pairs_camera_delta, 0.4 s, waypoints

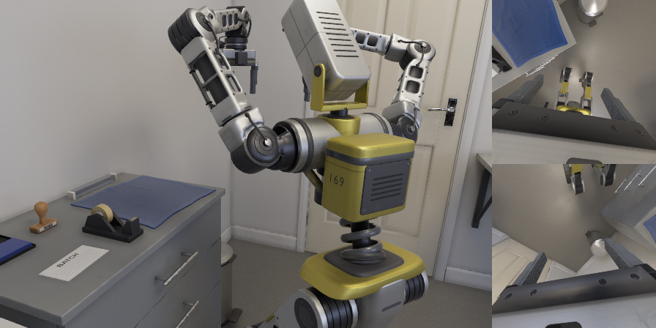R 257 -227 1203, -2 96 28, -88 12 -46, 110. L -32 -227 1091, -2 96 28, 88 -12 46, 110. Base. Camera 437, 2 -96 -28

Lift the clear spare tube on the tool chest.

R: position x=-1 y=+1 z=+0 rotation rx=+0.0 ry=+0.0 rz=-0.1 | L: position x=+0 y=+0 z=+0 rotation rx=+0.1 ry=+0.0 rz=-0.1 | base forward=+53 left=+0 turn_left=+0.1
